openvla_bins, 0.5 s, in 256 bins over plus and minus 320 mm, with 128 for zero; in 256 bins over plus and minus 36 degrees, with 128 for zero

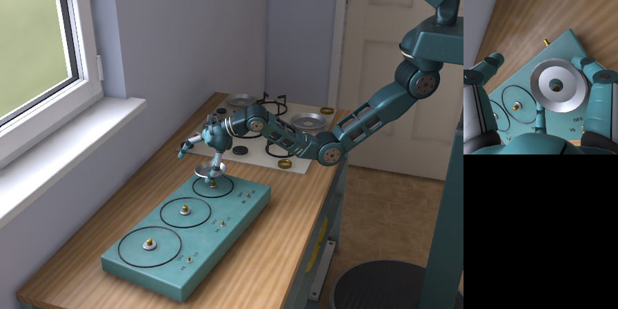R -92 34 1726, -44 75 49, 89 45 11, 117, tips 0 -74 153, 55 32 153, -55 32 153. Base. Camera 1004, -1 -87 -49

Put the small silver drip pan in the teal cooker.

129 131 120 129 123 126 177 128 128 128 128 128 128 128 128 128 128 128 128
